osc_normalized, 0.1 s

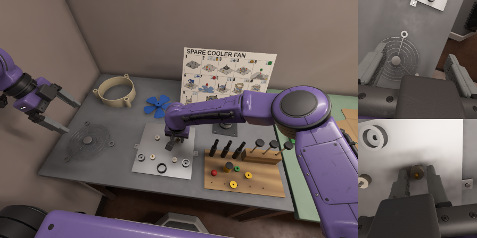R 477 62 37, 13 0 -99, 0 -100 0, 31. L 382 396 273, 6 -37 -93, -99 -17 1, 94. Base. Head 8 54. Camera 123 11 682, 58 8 -81, 13 -99 0

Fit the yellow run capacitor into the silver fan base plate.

[-0.074, -0.079, 0.058, 0.000, 0.011, -0.002, 0.07, 0.000, 0.000, 0.000, 0.000, 0.000, 0.000, -1.00, 0.000, 0.000, 0.000, 0.000, 0.000]
